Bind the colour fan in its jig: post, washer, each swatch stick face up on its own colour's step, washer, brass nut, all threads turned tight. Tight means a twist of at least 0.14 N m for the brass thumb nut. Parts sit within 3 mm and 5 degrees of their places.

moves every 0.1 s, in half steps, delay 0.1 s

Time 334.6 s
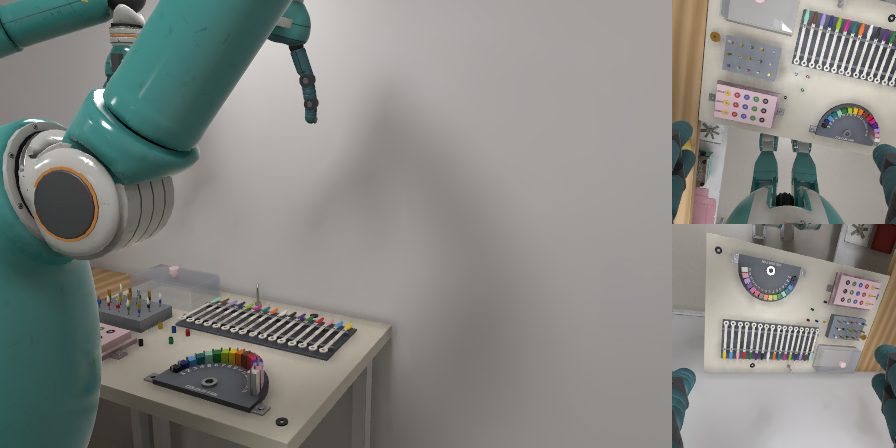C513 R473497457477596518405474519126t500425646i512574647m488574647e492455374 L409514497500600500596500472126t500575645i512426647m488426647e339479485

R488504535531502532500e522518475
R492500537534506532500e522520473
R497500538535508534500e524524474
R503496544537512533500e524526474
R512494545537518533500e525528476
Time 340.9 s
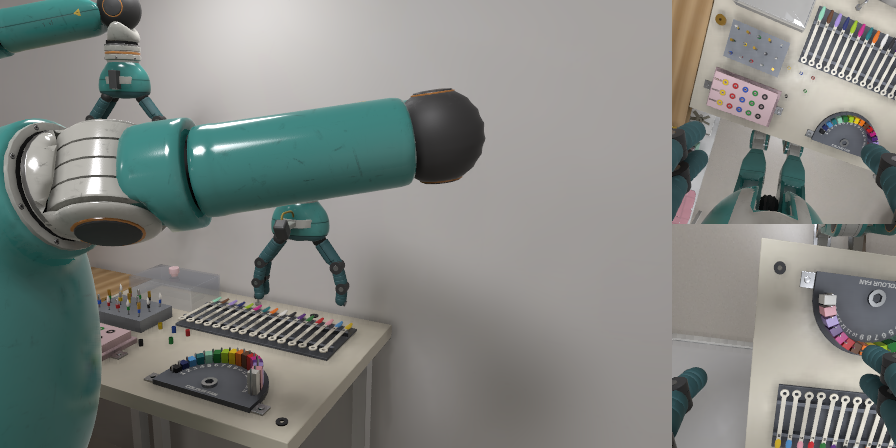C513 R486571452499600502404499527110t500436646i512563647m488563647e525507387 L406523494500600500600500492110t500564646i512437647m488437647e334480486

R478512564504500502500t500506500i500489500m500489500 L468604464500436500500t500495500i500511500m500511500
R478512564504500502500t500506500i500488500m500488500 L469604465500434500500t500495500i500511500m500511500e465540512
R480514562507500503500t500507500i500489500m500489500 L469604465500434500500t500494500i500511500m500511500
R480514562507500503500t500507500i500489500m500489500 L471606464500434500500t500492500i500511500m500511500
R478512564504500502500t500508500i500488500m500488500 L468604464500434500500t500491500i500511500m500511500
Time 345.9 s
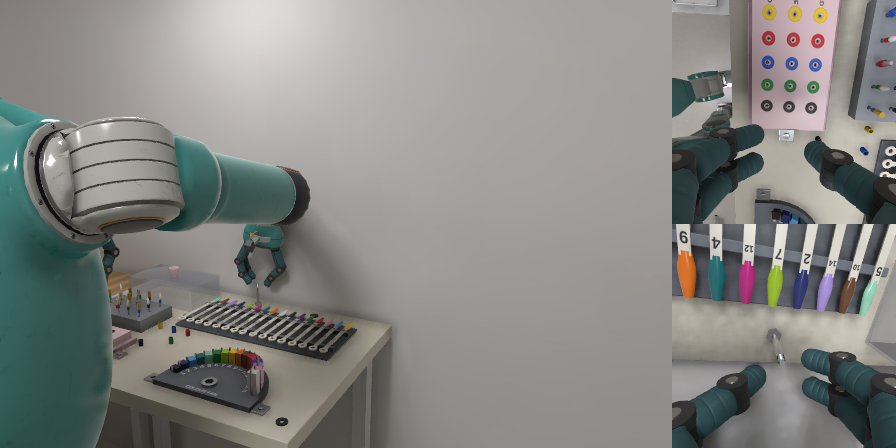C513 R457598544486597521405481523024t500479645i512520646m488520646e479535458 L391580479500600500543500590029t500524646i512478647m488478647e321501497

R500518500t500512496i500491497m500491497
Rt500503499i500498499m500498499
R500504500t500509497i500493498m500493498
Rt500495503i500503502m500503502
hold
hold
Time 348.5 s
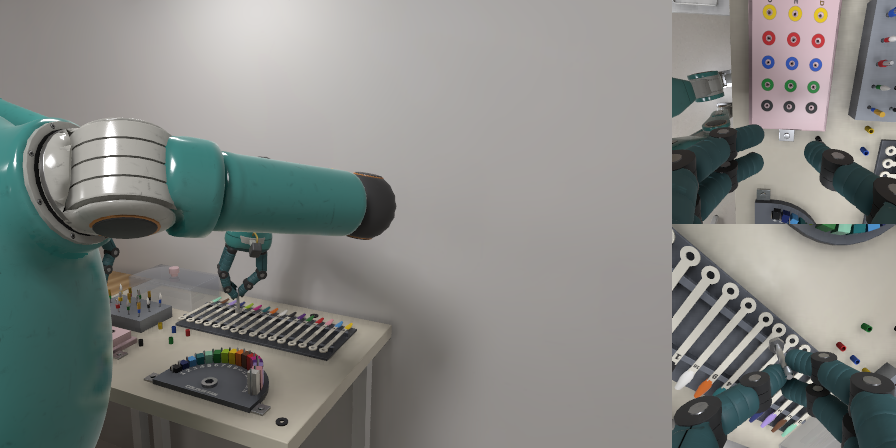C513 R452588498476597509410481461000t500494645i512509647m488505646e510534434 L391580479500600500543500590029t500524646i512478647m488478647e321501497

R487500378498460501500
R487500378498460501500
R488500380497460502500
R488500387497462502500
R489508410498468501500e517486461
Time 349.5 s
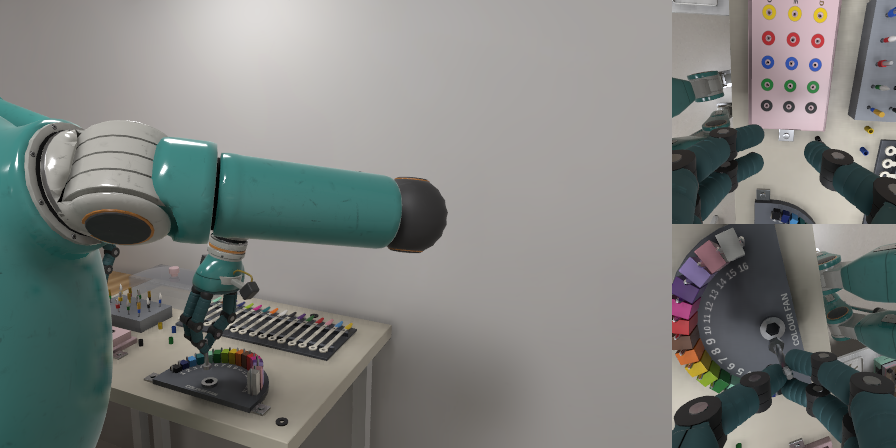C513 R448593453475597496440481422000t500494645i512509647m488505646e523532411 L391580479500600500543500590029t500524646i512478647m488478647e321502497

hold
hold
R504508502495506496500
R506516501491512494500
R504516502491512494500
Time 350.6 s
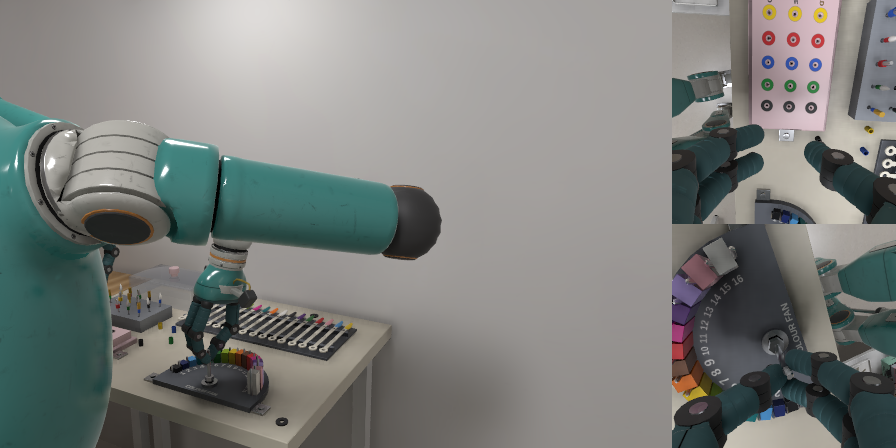C513 R448597453477597491434478428000t500494645i512509647m488505646e522535413 L391580479500600500543500590029t500524646i512478647m488478647e321501497

R502502499499502498500
R501504497
R499508498
R500508500
R500506500
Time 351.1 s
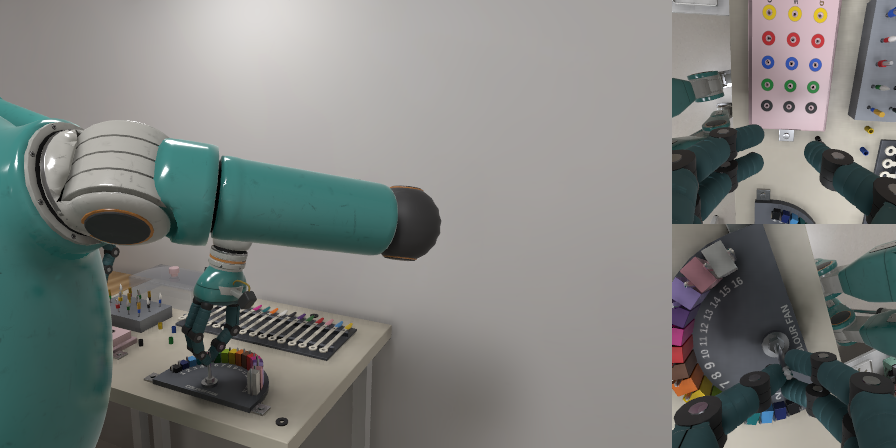C513 R449598452478597491433478429000t500493646i512509647m488505646e521535413 L391580479500600500543500590029t500524646i512478647m488478647e321501497

hold
hold
hold
Rt500502499i500497499
Rt500499500i500499500
Rt500498500i500502500m500502500
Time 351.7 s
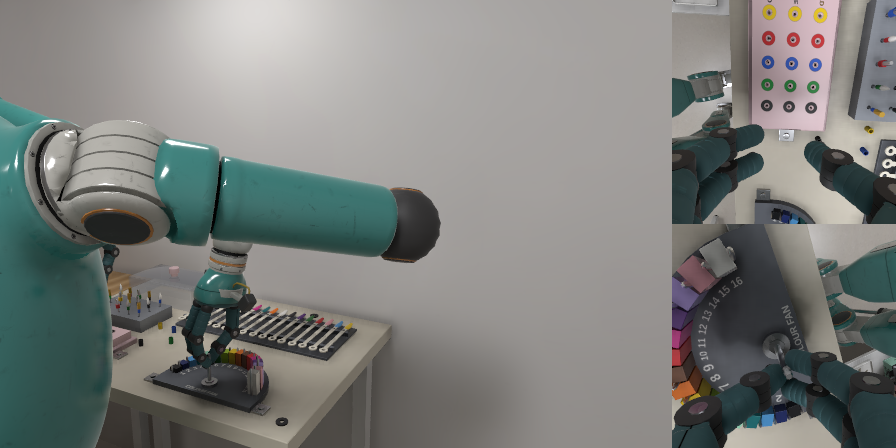C513 R449599452478597491433478429000t500493646i512509647m488505646e521535413 L391580479500600500543500590029t500524646i512478647m488478647e321501497

Rt500497500i500503500m500503500
Rt500496500i500504500m500505500
Rt500492500i500508500m500509501
Rt500492500i500505500m500509501
hold
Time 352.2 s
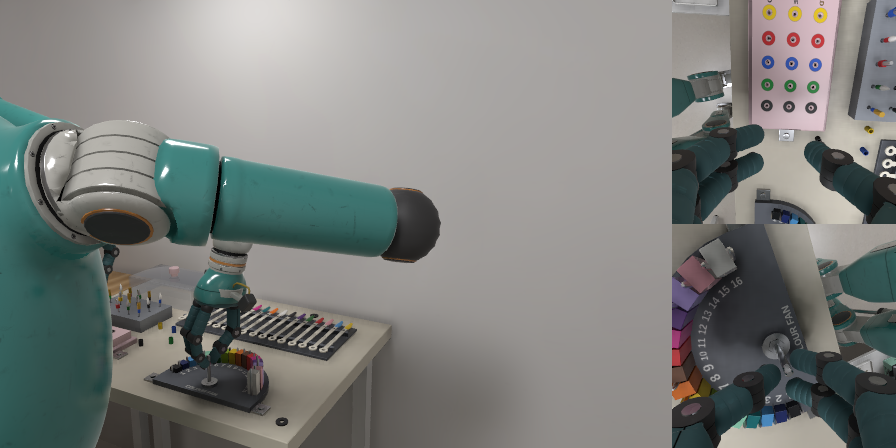C513 R449599452478597491433478429007t500488646i512514647m488510646e521535413 L391580479500600500543500590029t500524646i512478647m488478647e321501497

hold
hold
R501488502502500499500
R502468503504500495500
R513454525505500489500
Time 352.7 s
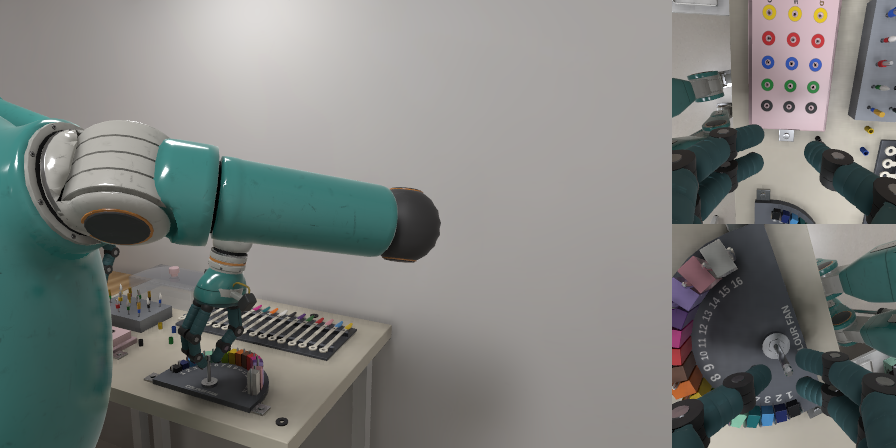C513 R449598452478597492433479429017t500482646i512517647m488516647e521535413 L391580479500600500543500590029t500524646i512478647m488478647e321502497

R530450557506500484500
R543458584507502478500
R550468597507502478500
R546476588506500481500
R535482566505500487500
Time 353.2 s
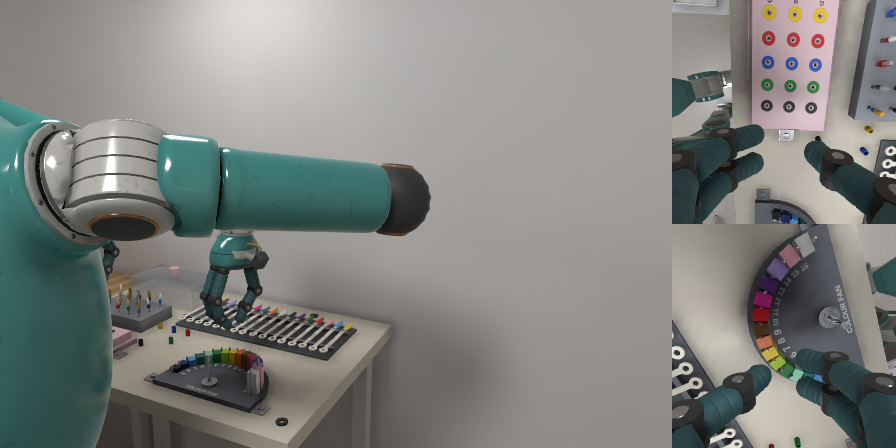C513 R456588466491600497430491429017t500482646i512517647m488516647e519528422 L391580479500600500543500590029t500524646i512478647m488478647e321502497

R522490539504500492500
R510496515502500496500
R502500503
hold
hold
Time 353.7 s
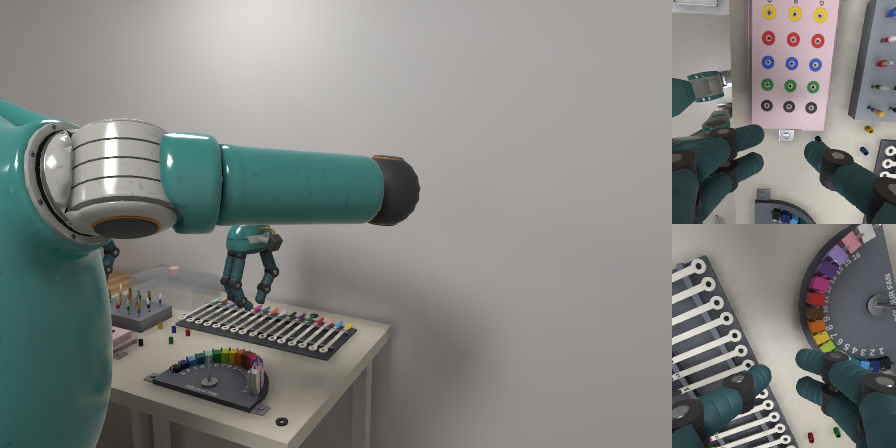C513 R463584478500600500430500429017t500482646i512517647m488516647e517527426 L391580479500600500543500590029t500524646i512478647m488478647e321501497

Rt500498501i500503501m500503501
Rt500484505i500516504m500517504
Rt500465505i500534504m500534504
Rt500451500i500549500m500547500
Rt500461496i500538497m500538497
Rt500475494i500526495m500527495
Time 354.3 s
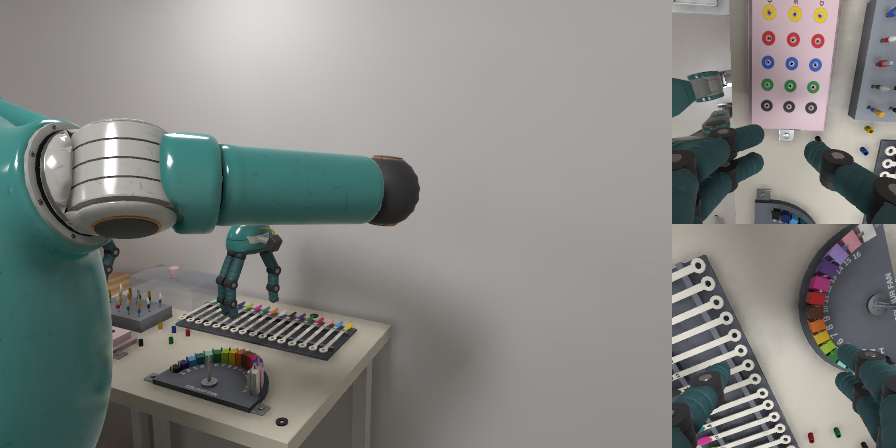C513 R463584478500600500430500429081t500450652i512548652m488547652e517527426 L391580479500600500543500590029t500524646i512478647m488478647e321502497

Rt500488496i500512496m500513496
hold
Rt500498499i500502499
R503502505500504500500t500509500i500492500m500492500
R507506514500510500500t500513500i500488500m500488500
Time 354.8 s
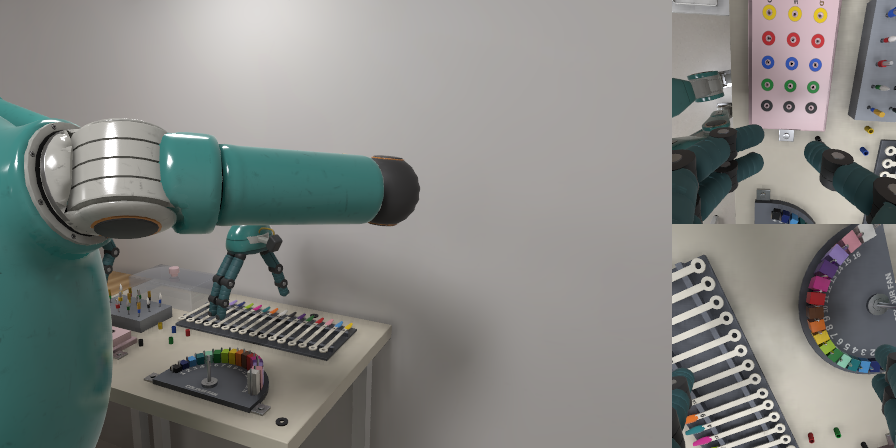C513 R463584478500600500430500429126t500425646i512573647m488573647e517527426 L391580479500600500543500590029t500524646i512478647m488478647e321502497

R512510521502516499500i500489500m500489500
R513512525502520499500t500509499i500490499m500490499
R515514529502524499500t500507499i500490499m500489499
R517516532503526501500t500506500i500490500m500489500
R518516534503526501500t500506500i500489500m500488500
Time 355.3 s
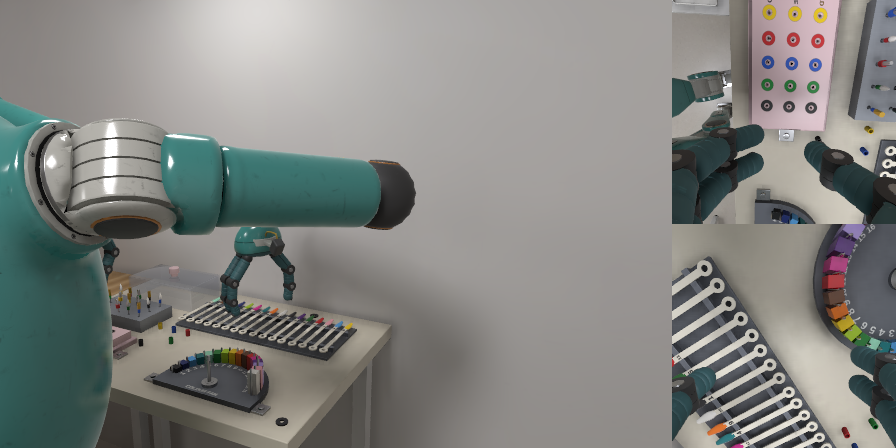C513 R466587485500600501418500443096t500442645i512555647m488554646e516528427 L391580479500600500543500590029t500524646i512478647m488478647e321502497

R519516535502528499500t500507500i500488497m500487495
R519516535502528499500t500508500i500489493m500488491
R519516535503528501500t500508500i500487486m500487485
R519516535503528501500t500509497i500488487m500489489
R519516535502528499500t500509493i500489491m500489493
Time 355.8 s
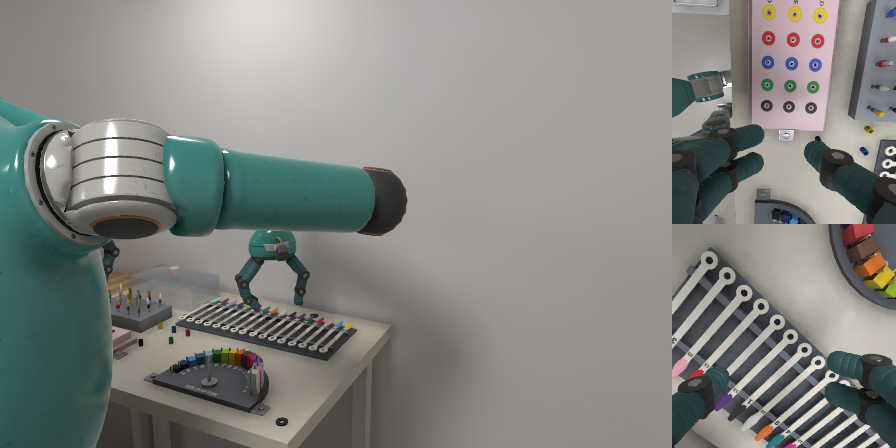C513 R472592494500600502406500466065t500452646i512535637m488533635e513531430 L391580479500600500543500590029t500524646i512478647m488478647e321501497

R519516535502528499500t500509490i500490496m500490498
R519516535502528499500t500512487i500494499m500494499
R520516537503528498500t500511490i500495500m500495500
R518516536504528499500t500509494i500496500m500497500e484502516
R519516535503528501500t500506498e484502516
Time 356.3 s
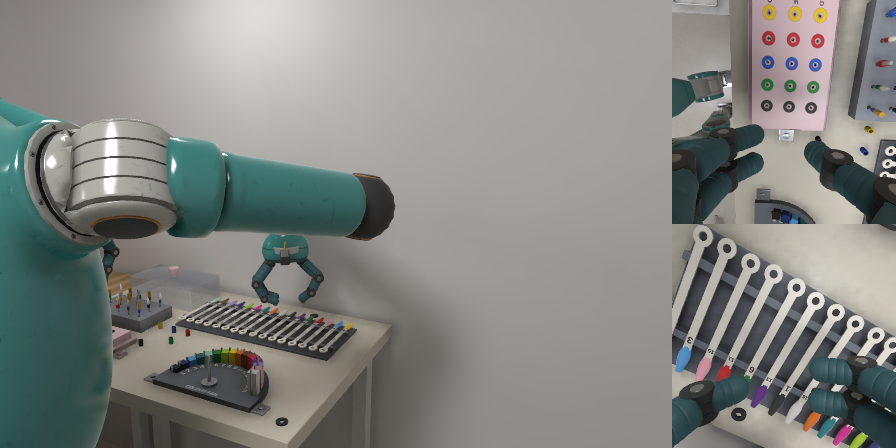C513 R477596504501600503400501492036t500470630i512523631m488522631e510534434 L391580479500600500543500590029t500524646i512478647m488478647e321501497

R519516535502528499500t500505500
R518522534502528499500t500504500i500500499
R519516535503528501500t500505499i500499499m500499499
R520514537503528501500t500503500i500499500m500500499
R519516535503528498500t500501500m500499500
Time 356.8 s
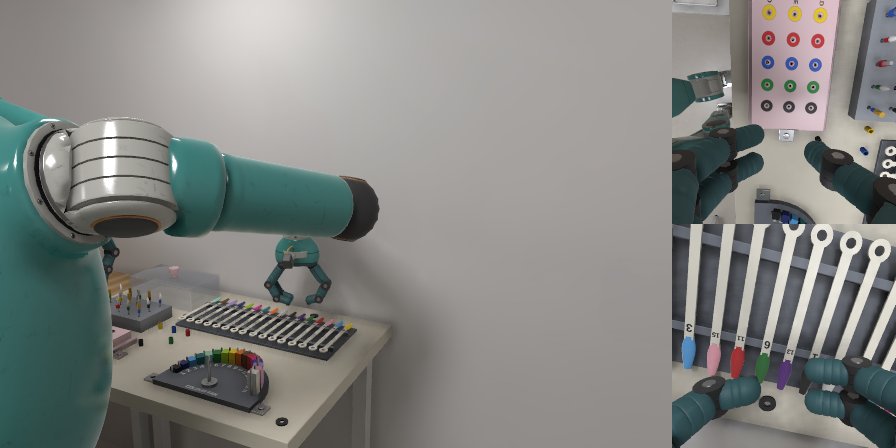C513 R482600513501600504401500516027t500476629i512521630m488521631e505536439 L391580479500600500543500590029t500524646i512478647m488478647e321501497

R517516535503528498500t500499501i500501501m500500501
R517514532502526499500t500500501i500501500
R517512532502524499500
R515512529502522499500t500501500
R512512521502518499500
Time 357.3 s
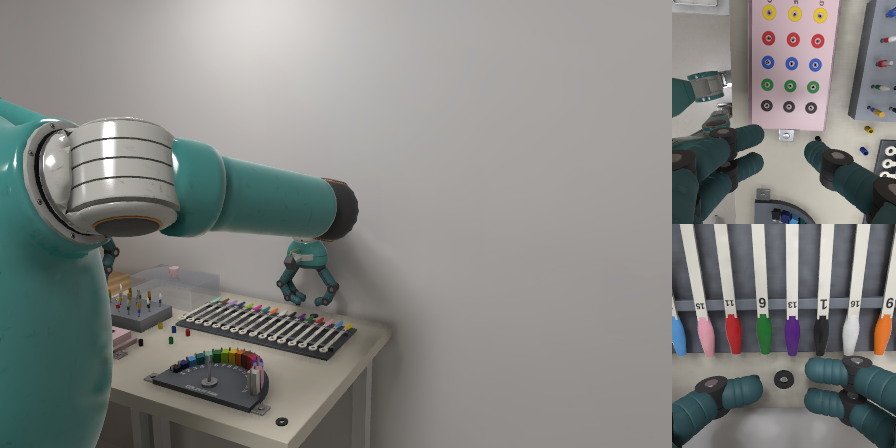C513 R487605523503600505409500542026t500478630i512521630m488521631e497538445 L391580479500600500543500590029t500524646i512478647m488478647e321501497

R509510516502514499500
R506510513502510499500
R504514509
R503512505500502500500
hold
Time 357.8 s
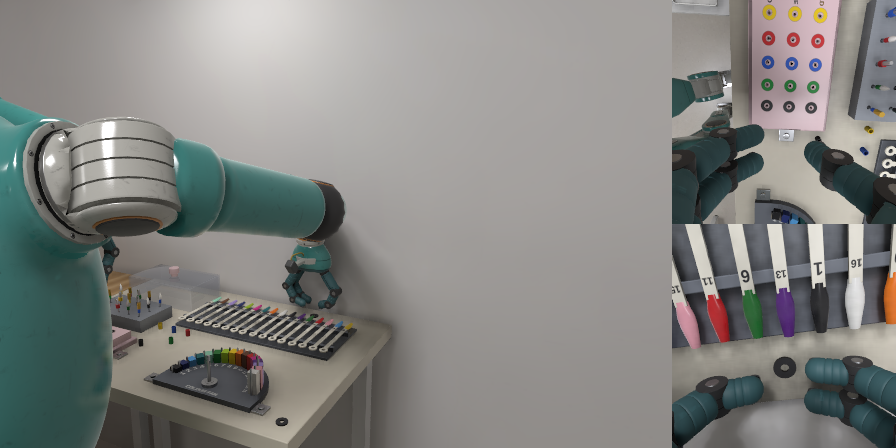C513 R489608527504600506414500550026t500478630i512521630m488521631e492539449 L391580479500600500543500590029t500524646i512478647m488478647e321501497

R500502500
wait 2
R499514503
R501528504
R499528503
R501516502
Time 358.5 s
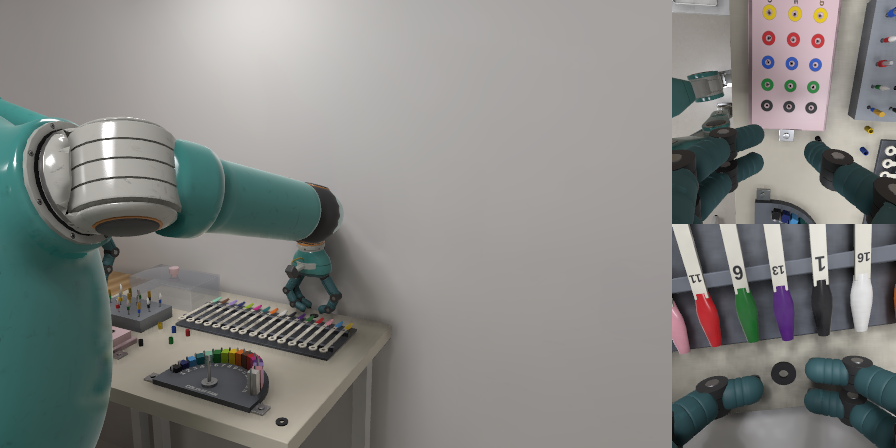C513 R489611527503600505414500551026t500478630i512521630m488521631e490541450 L391580479500600500543500590029t500524646i512478647m488478647e321501497

R500508500
hold
Ri500500501
Rm500501500
Rt500504500i500497501m500496500
Rt500505500i500496501m500495500
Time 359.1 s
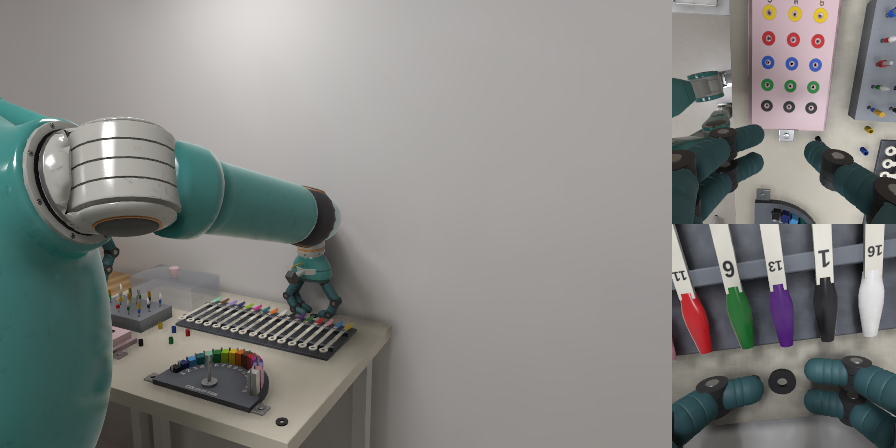C513 R489614527503600506414500551025t500478630i512521630m488520631e489542450 L391580479500600500543500590029t500524646i512478647m488478647e321501497

Ri500496501m500495500
Rt500503500i500496501m500495500
Rt500503500i500496501m500495500
Ri500495501m500495500
Rt500503500i500495501m500495500
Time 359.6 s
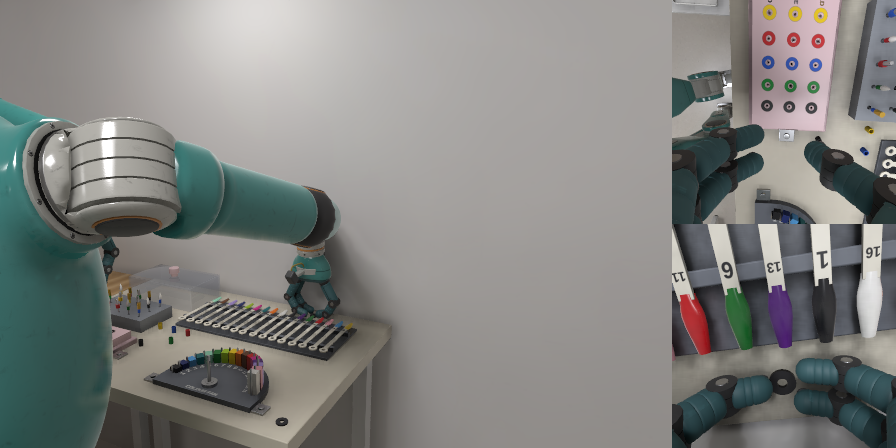C513 R489614527503600506414500551013t500484630i512515630m488513631e489542450 L391580479500600500543500590029t500524646i512478647m488478647e321501497

Rt500504500i500495501m500495500
Rt500501499i500495500m500497499
Ri500499500m500498499
Rt500503497i500498498m500497497
Rm500497498
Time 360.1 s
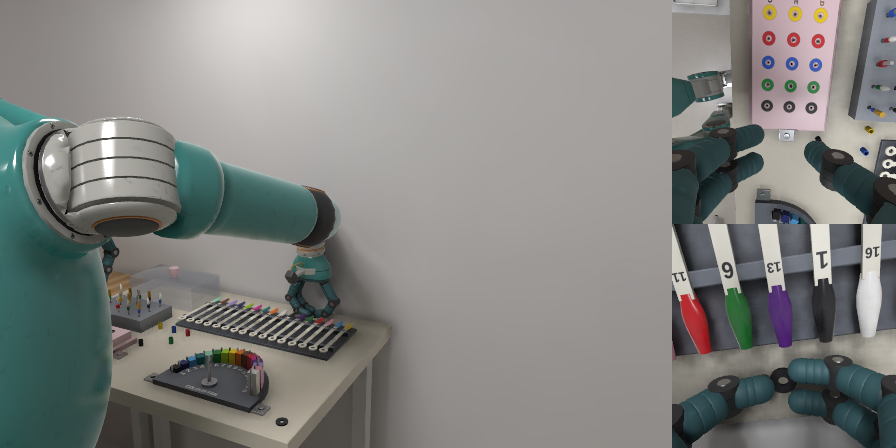C513 R489614527503600506414500551008t500485630i512511631m488510631e489542450 L391580479500600500543500590029t500524646i512478647m488478647e321501497

R502498499
R499482496
R495464489
R481462462
R466474433498500501500e567492449
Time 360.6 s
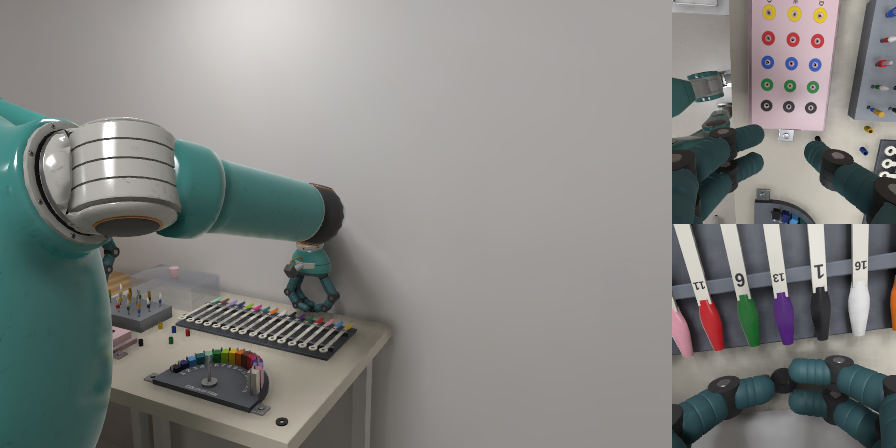C513 R488609525504600506414500551008t500485630i512511630m488510631e492540449 L391580479500600500543500590029t500524646i512478647m488478647e321501497

R456480411497500502500e567494442
R447480398e560494439
R442478391497500502500
R443482389495500503500
R443482389
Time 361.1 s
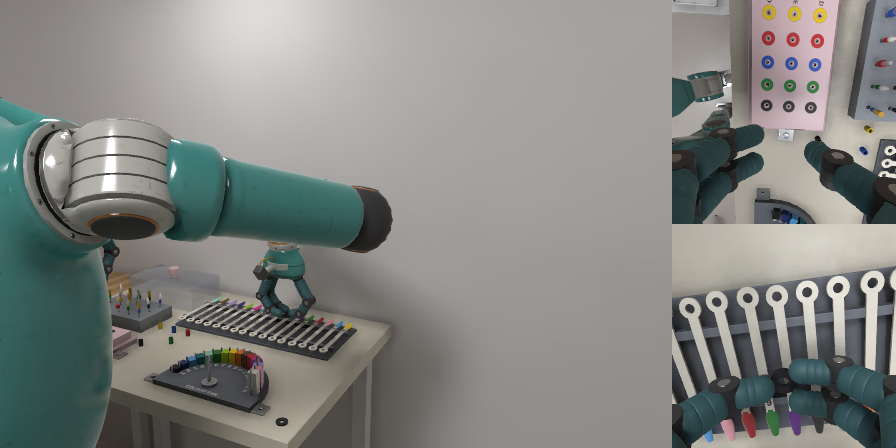C513 R475603500503600504414500551008t500485630i512511630m488510631e509538433 L391580479500600500543500590029t500524646i512478647m488478647e321501497

R441480390497500502500
R442478391495500503500
R442478391
R444480393
R444480398497500502500
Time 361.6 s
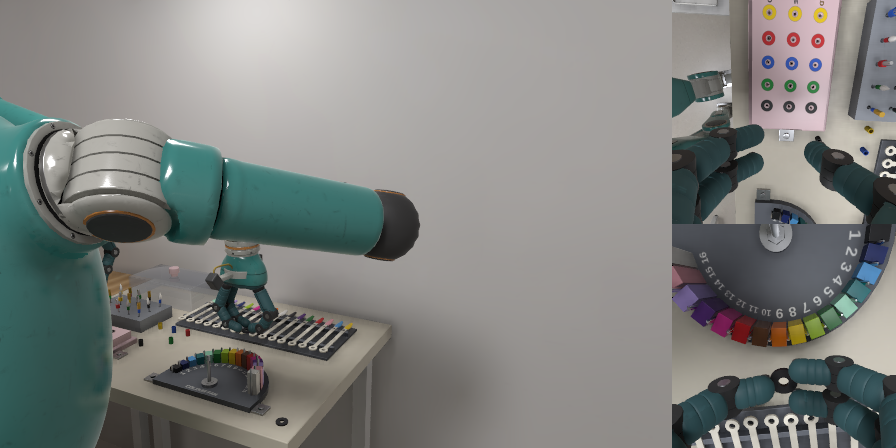C513 R460597470501600502414500550008t500485630i512511630m488510631e516538422 L391580479500600500543500590029t500524646i512478647m488478647e321501497

R454488415
R470498443497502502500
R484504470
hold
R499500498
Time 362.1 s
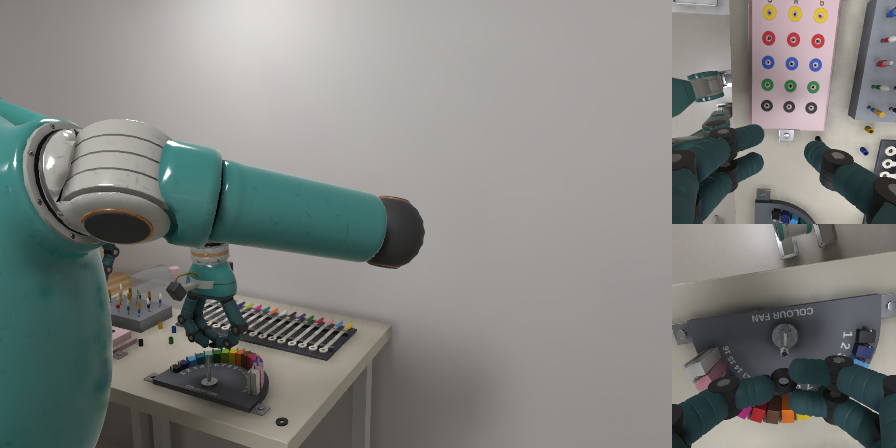C513 R451596453500600501414500551008t500485630i512511630m488510631e518539419 L391580479500600500543500590029t500524646i512478647m488478647e321501497

R500500500
hold
R495502496t500505498i500497499m500496498
R489506488503500498500t500505497m500495497e497502507
R490508485t500506497i500496498
R492508488502498496500
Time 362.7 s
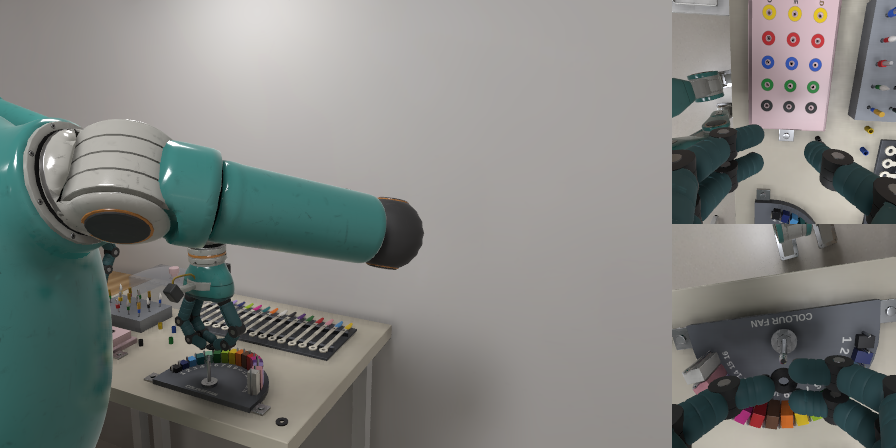C513 R450596452500600501414500551008t500485630i512511630m488510631e517540419 L391580479500600500543500590029t500524646i512478647m488478647e321501497

R495510493
R499510498500500500500
R500510500
R500510500
R500510500
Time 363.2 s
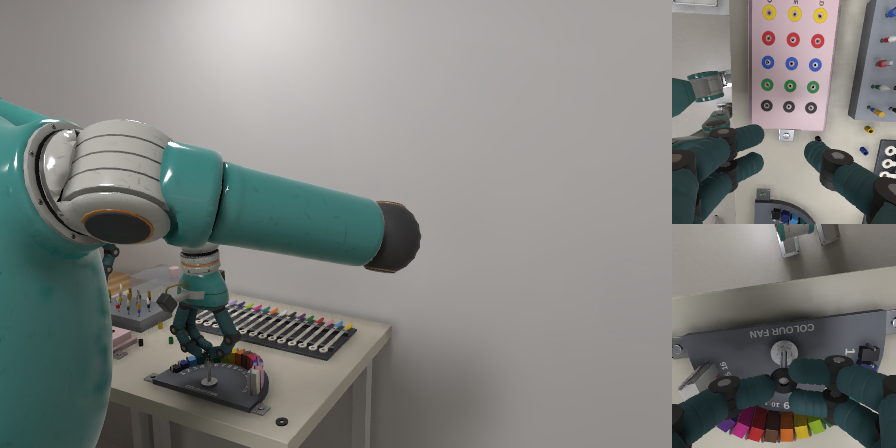C513 R449599451502600502414500551008t500485630i512511630m488510631e517541420 L391580479500600500543500590029t500524646i512478647m488478647e321501497

R500508500
R500512500
R500520500
R501528497
R501542497t500503500i500498500m500497500
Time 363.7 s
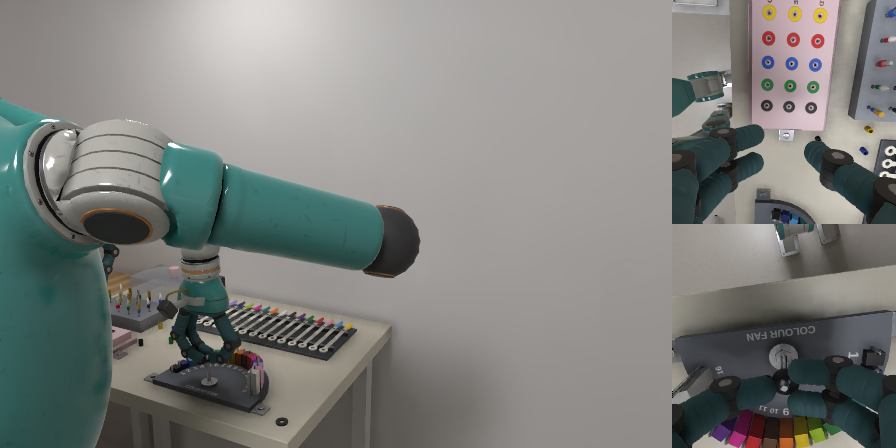C513 R449601451502600503414500551007t500486628i512511629m488509630e516543419 L391580479500600500543500590029t500524646i512478647m488478647e321501497

R500542500
R498524501
R499514498
R500506500t500504497i500497498m500497498
hold
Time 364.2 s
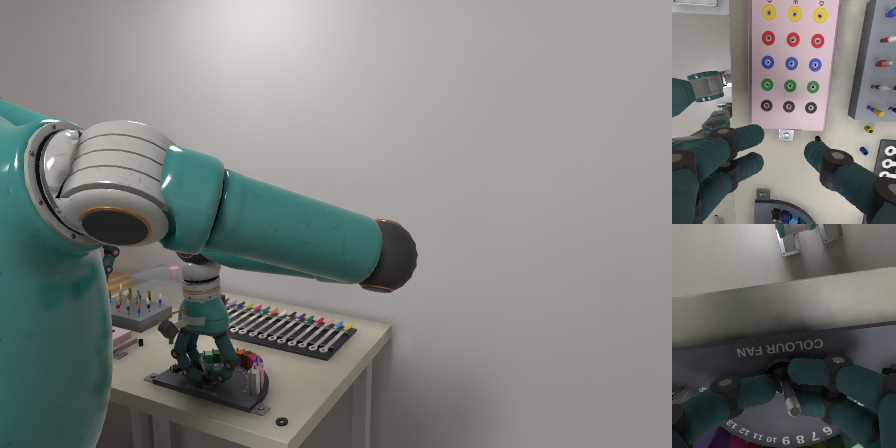C513 R449609451502600502414501551007t500486630i512511630m488509631e516547417 L391580479500600500543500590029t500524646i512478647m488478647e321501497

hold
R501500502t500505497i500497499m500496498
hold
hold
hold
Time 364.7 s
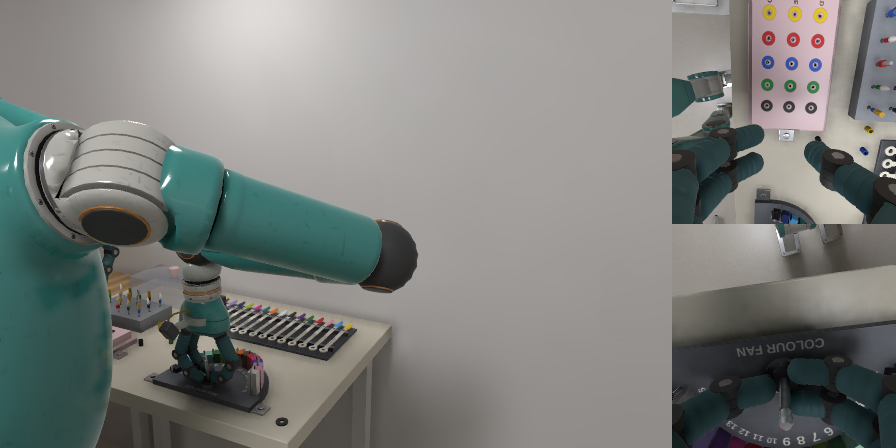C513 R449610451502600502414500551006t500486629i512511630m488508630e516547417 L391580479500600500543500590029t500524646i512478647m488478647e321501497

Rt500504498m500498499
Rt500501500i500499500m500499500
Rt500499500i500501500m500501500
Rt500497500i500503500m500503500
Rt500496500i500504500m500504500
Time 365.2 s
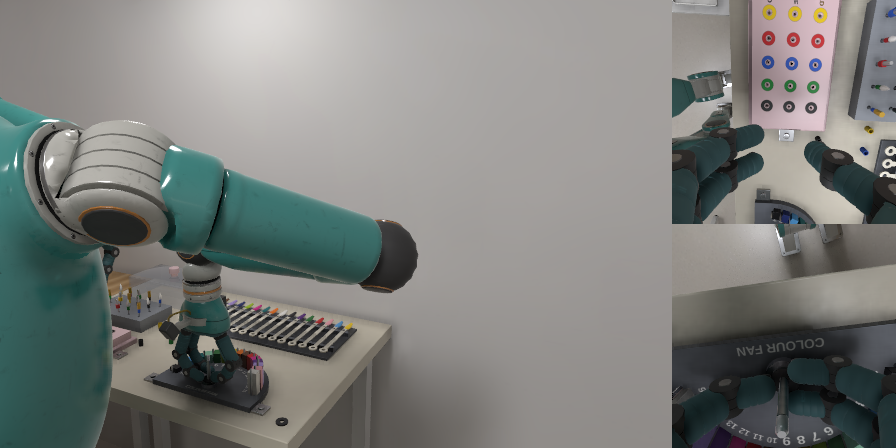C513 R449610451502600502414500551007t500486630i512511630m488509631e516547417 L391580479500600500543500590029t500524646i512478647m488478647e321501497

Rt500493500i500507500m500509500
Rt500496500i500506500m500509500
Ri500505500
hold
hold
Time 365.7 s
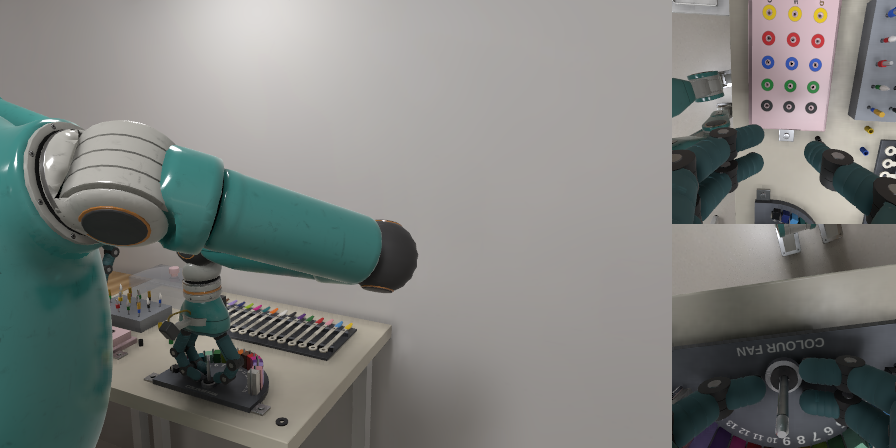C513 R449610451502600502414500551022t500479630i512518630m488518630e516547417 L391580479500600500543500590029t500524646i512478647m488478647e321501497

R500496500
R501476502
R506458513500498500500t500506500i500495500m500495500
R517452542500496500500
R529460570497496499500t500506500i500495500m500495500
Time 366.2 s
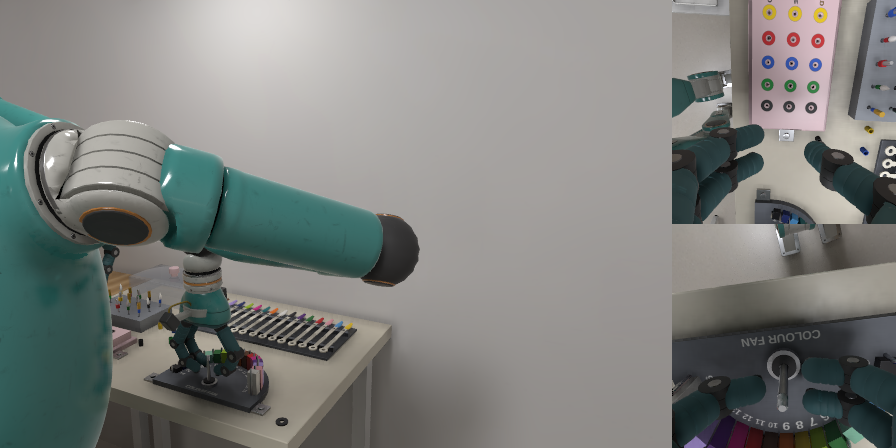C513 R450605452502600502414500550021t500481630i512519630m488519631e516544418 L391580479500600500543500590029t500524646i512478647m488478647e321501497

R538476595497496499500i500495500m500495500
R543494609498494501500t500498500i500499500m500499500
R545502615498494501500t500500498i500498499m500498499
R545500615498494501500t500502500i500499500m500498500
R546500614500494500500t500502499
